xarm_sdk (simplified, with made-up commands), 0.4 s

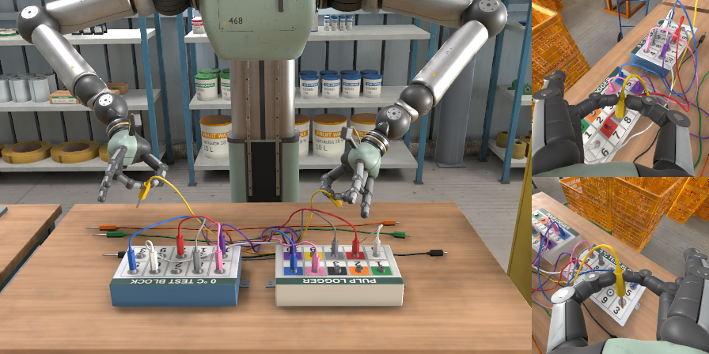R 533 -224 225, 71 46 -53, 62 -76 17, 7, tips 0 -15 129, 23 90 138, 0 10 131, -23 90 139. L 513 167 188, 56 -62 -55, -80 -57 -17, 7, tips 0 15 128, 23 -82 144, 0 -10 130, -23 -88 141. Base. Camera 1563 67 671, -92 -3 -38, -3 100 -2
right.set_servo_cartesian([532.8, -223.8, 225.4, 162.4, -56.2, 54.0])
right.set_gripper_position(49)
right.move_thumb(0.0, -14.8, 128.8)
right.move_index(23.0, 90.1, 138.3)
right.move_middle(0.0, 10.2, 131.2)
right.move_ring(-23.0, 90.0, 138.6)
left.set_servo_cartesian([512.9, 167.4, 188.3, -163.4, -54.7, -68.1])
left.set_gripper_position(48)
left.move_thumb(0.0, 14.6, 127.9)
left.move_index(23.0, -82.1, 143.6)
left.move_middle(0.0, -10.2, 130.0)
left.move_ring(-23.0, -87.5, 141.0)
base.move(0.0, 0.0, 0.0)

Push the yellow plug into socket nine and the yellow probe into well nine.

right.set_servo_cartesian([551.5, -199.1, 214.9, 167.9, -71.5, 41.5])
right.set_gripper_position(0)
right.move_thumb(0.0, -1.8, 119.8)
right.move_index(23.0, 88.1, 139.3)
right.move_middle(0.0, -10.8, 116.2)
right.move_ring(-23.0, 87.7, 139.8)
left.set_servo_cartesian([537.9, 123.4, 176.2, -167.2, -67.9, -57.3])
left.set_gripper_position(0)
left.move_thumb(0.0, -5.4, 111.9)
left.move_index(23.0, -81.7, 143.8)
left.move_middle(0.0, 20.5, 102.0)
left.move_ring(-23.0, -88.0, 140.0)
